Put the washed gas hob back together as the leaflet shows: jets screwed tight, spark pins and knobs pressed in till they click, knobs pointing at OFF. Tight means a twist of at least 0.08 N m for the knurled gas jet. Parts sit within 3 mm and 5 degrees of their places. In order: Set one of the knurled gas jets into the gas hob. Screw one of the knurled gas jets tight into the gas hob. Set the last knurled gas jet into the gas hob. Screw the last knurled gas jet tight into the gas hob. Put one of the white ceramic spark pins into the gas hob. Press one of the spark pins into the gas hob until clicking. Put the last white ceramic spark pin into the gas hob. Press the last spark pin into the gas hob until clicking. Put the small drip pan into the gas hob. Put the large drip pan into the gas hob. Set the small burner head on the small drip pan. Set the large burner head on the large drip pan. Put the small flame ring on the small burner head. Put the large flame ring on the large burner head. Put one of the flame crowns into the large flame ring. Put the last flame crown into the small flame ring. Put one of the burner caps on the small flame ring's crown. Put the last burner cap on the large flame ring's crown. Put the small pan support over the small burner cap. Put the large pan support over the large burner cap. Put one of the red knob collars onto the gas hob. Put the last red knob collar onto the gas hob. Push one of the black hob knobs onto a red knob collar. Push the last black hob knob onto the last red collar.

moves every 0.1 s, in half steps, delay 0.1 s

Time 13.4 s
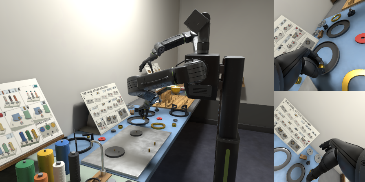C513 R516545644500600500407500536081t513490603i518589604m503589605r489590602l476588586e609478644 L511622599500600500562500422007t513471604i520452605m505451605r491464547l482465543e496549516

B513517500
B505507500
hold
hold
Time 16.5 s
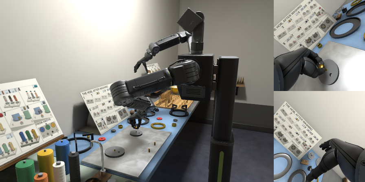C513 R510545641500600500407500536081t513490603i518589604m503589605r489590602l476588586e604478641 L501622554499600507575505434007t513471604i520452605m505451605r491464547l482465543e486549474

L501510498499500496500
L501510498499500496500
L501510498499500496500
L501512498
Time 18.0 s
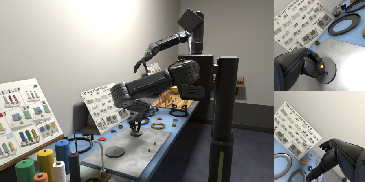C513 R510545641500600500407500536081t513490603i518589604m503589605r489590602l476588586e604478641 L501627554502600506575502434007t513471604i520452605m505451605r491464547l482465543e487552475

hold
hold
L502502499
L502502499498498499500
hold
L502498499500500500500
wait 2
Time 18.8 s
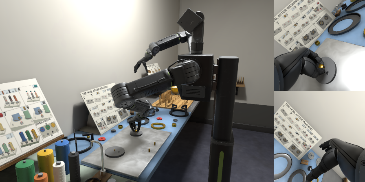C513 R510545641500600500407500536081t513490603i518589604m503589605r489590602l476588586e604478641 L501627554502600505576502435007t513471604i520452605m505451605r491464547l482465543e487552475

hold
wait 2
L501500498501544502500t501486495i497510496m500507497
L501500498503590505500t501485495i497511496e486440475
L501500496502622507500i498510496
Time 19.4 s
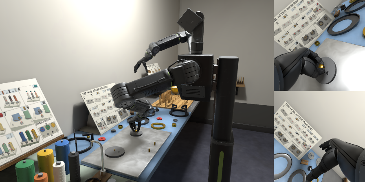C513 R510545641500600500407500536081t513490603i518589604m503589605r489590602l476588586e604478641 L501627555502600505572502430007t513471604i520452605m505451605r491464547l482465543e487551474

L501500496504630507500t502484495e477400523
L501498496504632507500
L501498496502632507500
L499498498502632507500
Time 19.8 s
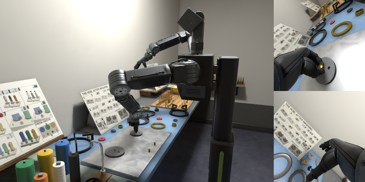C513 R510545641500600500407500536081t513490603i518589604m503589605r489590602l476588586e604478641 L501627554502600506492506401007t511471604i520453605m505451605r491464547l482465543e482531480

L499498498502632507500
L501498498502632507500e508488593
Re496502501 L501498498502632507500e510522571
L501500498502632509500e510550555
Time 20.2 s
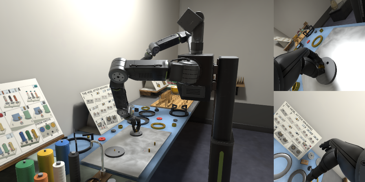C513 R510545641500600500407500536081t513490603i518589604m503589605r489590602l476588586e604478641 L501627555503600507422507437007t512472605i520453605m505452605r491464547l482465543e483527496

L501500498502626509500e511560542
L499500498500586508500
L499500498499544504500
Lt503483494
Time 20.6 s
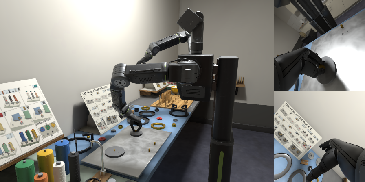C513 R510545641500600500407500536081t513490603i518589604m503589605r489590602l476588586e604478641 L501627554503600506400503499007t512471605i520453605m505452605r491464547l482465543e485534502

L501500498
hold
Lt502488496i498507497m500505497
Lt501496499i499502499m500502499e500510494
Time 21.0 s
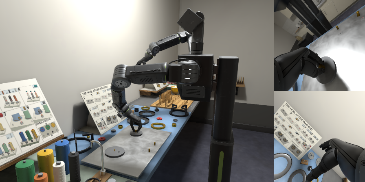C513 R510545641500600500407500536081t513490603i518589604m503589605r489590602l476588586e604478641 L501627554503600505400503502007t512471605i520452605m505451605r491464547l482465543e485534502

Lt500501500i500499500m500499500
Lt500501500m500499500e499516487
Lt500502500i500499500m500498500
Lt500502500i500498500m500498500
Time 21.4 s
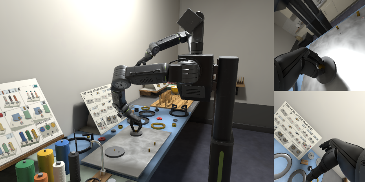C513 R510545641500600500407500536081t513490603i518589604m503589605r489590602l476588586e604478641 L501627555503600505400503502010t512473605i520451605m505450605r491464547l482465543e485535501

Lt500505500i500494500m500494500r500501501l500500501
Li500493500m500493500
Li500495500m500496500r500500504l500502504
Li500498500r500501503l501503504
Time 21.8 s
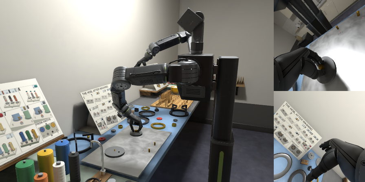C513 R510545641500600500407500536081t513490603i518589604m503589605r489590602l476588586e604478641 L501627554503600505400503502021t512477605i520445605m505444605r491465548l481465543e485536500

L502498499499498502500r500501506l501502505
L502498499495494505500l500500503e500504500
L504496501490484506500r500500504l500499502e500502494
L502496501491448504500l500500501
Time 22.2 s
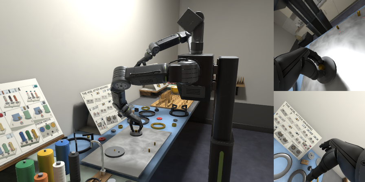C513 R510545641500600500407500536081t513490603i518589604m503589605r489590602l476588586e604478641 L501627555501600504400501499022t512478605i520444605m505443605r491466554l482467549e485536500

L502498499493410502500l501500501
L501498496498382499500
L501498496502372501500
L501496498502370499500
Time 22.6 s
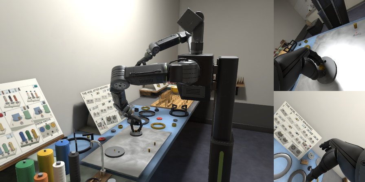C513 R510545641500600500407500536081t513490603i518589604m503589605r489590602l476588586e604478641 L501627555499600499415499448022t512478605i520444605m505443605r492466555l482467550e483532490

L504496501504374499500t500499500
L502496501504390499500e501452513
L499498496502408501500e501478504
L496502491498422501500
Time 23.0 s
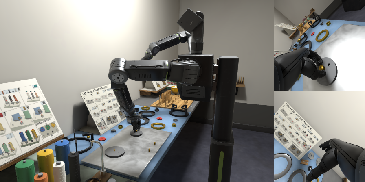C513 R510545641500600500407500536081t513490603i518589604m503589605r489590602l476588586e604478641 L501627556500600501472501404022t512479605i520444605m505443605r492466555l482467550e483524490

L498502493499418502500e498526479
L502500499502400501500e499564458
L502498499502384501500e507614436
L502500494500374500500e519640445
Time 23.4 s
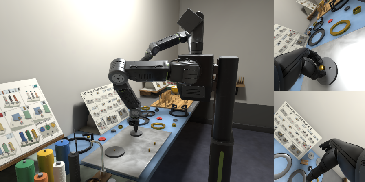C513 R510545641500600500407500536081t513490603i518589604m503589605r489590602l476588586e604478641 L501627555500600501518501402022t512478605i520444605m505443605r492466555l482467550e482528486

L501500490498392499500
L500500492498432499500
hold
hold
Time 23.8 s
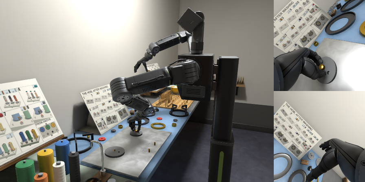C513 R510545641500600500407500536081t513490603i518589604m503589605r489590602l476588586e604478641 L501627554500600500574500432021t512478605i520444605m505443605r492466555l482467550e485547480

Lt501494500i500505500m500505500
hold
Lt500494500i500505500m501505500
Lt500499500i500505500m501505500
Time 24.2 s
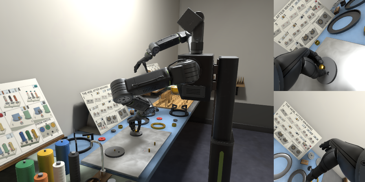C513 R510545641500600500407500536081t513490603i518589604m503589605r489590602l476588586e604478641 L501627555500600500576500435015t513474605i520447605m505447605r492466555l482467550e485548480

Li500505500m500505500
Li500506500m500503500
L502500499500520500500t501490498i499502499m499502499
L502500499500562500500t502482495i498504498m500505497r500500498l500500498
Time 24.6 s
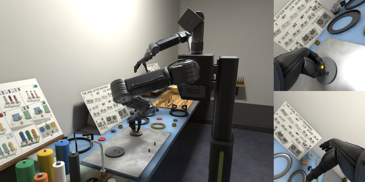C513 R510545641500600500407500536081t513490603i518589604m503589605r489590602l476588586e604478641 L501627555500600500575500434010t512474605i521452606m505451606r492466555l482467550e485548480

L501500498500602500500t502477491i498507496m499508495
L501498498502624501500r500500498
L501498498502632501500i499509497m500510496r500500498l501500498e485402531
L500498500502632501500m500510496r500500498
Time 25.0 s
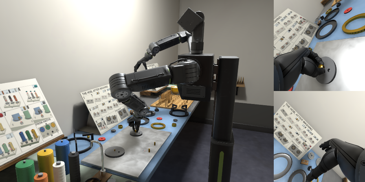C513 R510545640500600500407500536081t513490603i518589604m503589605r489590602l476588586e604478641 L501627555499600500525500403007t513471604i520452605m504451605r492466553l482467548e483535478

L499496502500622500500r500500498l501500498
L502496501498600499500e504446586
L501496498498580499500i498507497r500500498l500500498
L501498498498570501500
